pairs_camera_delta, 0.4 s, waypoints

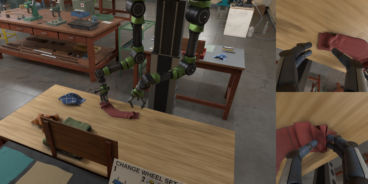R -274 81 1766, -2 86 51, -53 -45 72, 23, tips 0 -21 145, 12 20 146, -12 18 146. L -6 106 1591, -2 85 53, -100 -3 1, 52, tips 0 35 145, 12 -34 146, -12 -35 146. Base. Camera 1832, 3 -85 -53

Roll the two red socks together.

R: position x=+3 y=+3 z=-4 grip=-12 thumb thumb_x=+0 thumb_y=+6 thumb_z=+0 index index_x=+0 index_y=-6 index_z=+0 middle middle_x=+0 middle_y=-7 middle_z=+0 | L: position x=+0 y=+0 z=+0 grip=-1 thumb thumb_x=+0 thumb_y=+0 thumb_z=+0 index index_x=+0 index_y=+0 index_z=+0 middle middle_x=+0 middle_y=+0 middle_z=+0 | base forward=+0 left=+0 turn_left=+0.0
